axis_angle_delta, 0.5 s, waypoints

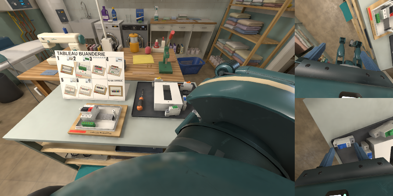R 129 -514 94, 2 1 -100, 82 57 2, 61. L 341 161 326, 0 0 -100, 0 -100 0, 110. Base. Head -45 44. Camera 87 -58 497, 51 -51 -70, -71 -71 0

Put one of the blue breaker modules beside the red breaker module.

right position: 0.3 -0.3 -3.3; rotation: 0.14 0.04 0.99 0.6; gripper: 2.1
left position: 0.0 0.0 0.0
